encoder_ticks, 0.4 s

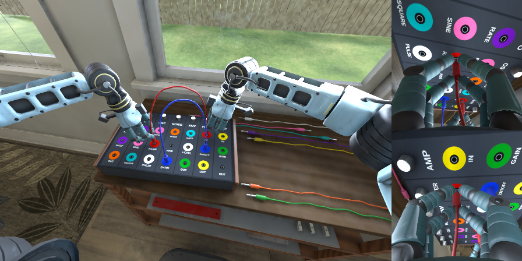R joints 93 14 -94 72 -78 75 57, 531 24 116, 0 26 -97, -100 0 0, 4, tips 19 -10 131, 19 11 131, -19 10 131, -19 -10 132. L joints 99 70 -99 112 -79 75 57, 452 244 116, 7 -25 -97, 96 27 0, 4, tips 19 9 131, 19 -11 131, -19 -10 132, -19 10 132. Torso joints 598. Base. Camera 131 15 536, 66 12 -75, 18 -98 0
3107,2211,980,2872,1158,2902,2691,4,19,-10,131,19,11,131,-19,10,131,-19,-10,132,3173,2840,918,3328,1144,2902,2695,4,19,9,131,19,-11,131,-19,-10,132,-19,10,132,598,0,0,2048

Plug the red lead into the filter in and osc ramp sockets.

3098,2210,975,2871,1153,2893,2689,0,19,-2,131,19,3,131,-19,10,130,-19,-10,131,3162,2842,913,3330,1135,2890,2693,0,19,0,132,19,-3,131,-19,-10,131,-19,9,132,598,0,0,2048
